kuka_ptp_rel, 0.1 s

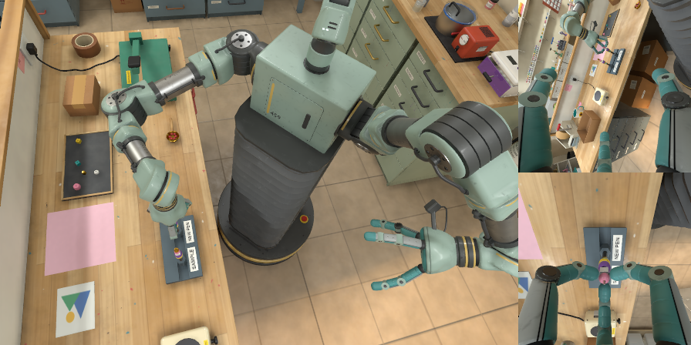R joints 80 27 -75 99 -143 127 96, 499 -108 142, 0 0 -100, -33 95 0, 19, tips 0 -18 132, 15 9 132, -15 9 133. L joints 148 12 111 117 7 132 28, 329 353 382, 38 -79 -49, -89 -18 -41, 142, tips 0 82 147, 71 -41 147, -71 -41 147. Torso joints 436. Base. Camera 660 190 1037, -44 -19 -88, -57 81 11

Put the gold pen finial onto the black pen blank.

R: PTP_REL {A1 0.39, A2 1.92, A3 0.76, A4 1.20, A5 0.24, A6 -1.31, A7 -1.72}
R: GRIP(19.6)
